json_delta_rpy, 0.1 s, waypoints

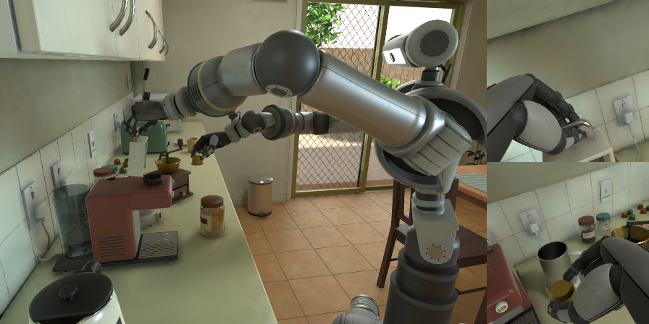R 698 74 1093, 21 76 -62, 96 -26 0, 17, tips 13 19 104, 12 60 105, 5 38 53, -8 34 48, -18 34 43. L 754 263 1206, 61 -13 -78, -69 -57 -45, 3, tips 13 -32 104, 18 -49 105, 3 -46 104, -10 -51 101, -23 -44 92. Camera 172 880 1371, 40 -87 -30, -91 -42 1

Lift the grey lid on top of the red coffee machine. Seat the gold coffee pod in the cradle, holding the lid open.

{"right": {"position": {"x": 0.4, "y": 43.0, "z": 23.1}, "rotation": {"roll": 0.0, "pitch": 0.1, "yaw": -1.5}, "grip": 0.04, "thumb": {"thumb_x": 0.8, "thumb_y": 11.6, "thumb_z": -2.7}, "index": {"index_x": 2.2, "index_y": -12.7, "index_z": -2.7}, "middle": {"middle_x": 0.0, "middle_y": 0.0, "middle_z": -0.1}, "ring": {"ring_x": -1.0, "ring_y": 1.0, "ring_z": -1.0}, "little": {"little_x": 0.3, "little_y": 0.0, "little_z": -0.1}}, "left": {"position": {"x": 13.4, "y": 9.6, "z": 3.5}, "rotation": {"roll": -2.0, "pitch": 1.3, "yaw": -0.1}, "grip": 0.00, "thumb": {"thumb_x": 1.0, "thumb_y": -10.7, "thumb_z": -3.4}, "index": {"index_x": -0.1, "index_y": 6.7, "index_z": -1.7}, "middle": {"middle_x": 0.2, "middle_y": 1.7, "middle_z": -0.9}, "ring": {"ring_x": 0.0, "ring_y": -0.1, "ring_z": -0.1}, "little": {"little_x": 0.5, "little_y": 0.1, "little_z": 0.0}}}
